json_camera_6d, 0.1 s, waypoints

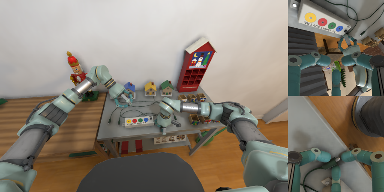R 125 222 690, 0 72 69, -88 33 -35, 24, tips 0 -20 132, 17 10 133, -17 10 133. L -84 53 599, 61 72 32, 38 -63 68, 25, tips 0 20 133, 18 -10 132, -18 -10 132. Base. Camera 639, 0 -72 -69
{"right": {"position": [0.125, 0.222, 0.690], "rotation": [0.482, 0.604, -0.634, -0.876, 0.333, -0.349], "gripper": 0.024, "thumb": [0.000, -0.020, 0.132], "index": [0.017, 0.010, 0.133], "middle": [-0.017, 0.010, 0.133]}, "left": {"position": [-0.084, 0.053, 0.599], "rotation": [-0.694, 0.292, 0.658, 0.382, -0.626, 0.680], "gripper": 0.025, "thumb": [0.000, 0.020, 0.133], "index": [0.018, -0.010, 0.132], "middle": [-0.018, -0.010, 0.132]}, "base": [0.000, 0.000, 0.000]}

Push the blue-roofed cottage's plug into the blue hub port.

{"right": {"position": [0.125, 0.222, 0.690], "rotation": [0.482, 0.604, -0.634, -0.876, 0.333, -0.349], "gripper": 0.017, "thumb": [0.000, -0.014, 0.132], "index": [0.013, 0.007, 0.133], "middle": [-0.013, 0.007, 0.133]}, "left": {"position": [-0.084, 0.053, 0.600], "rotation": [-0.692, 0.283, 0.664, 0.392, -0.626, 0.675], "gripper": 0.024, "thumb": [0.000, 0.020, 0.133], "index": [0.018, -0.010, 0.132], "middle": [-0.018, -0.010, 0.132]}, "base": [0.000, 0.000, 0.000]}
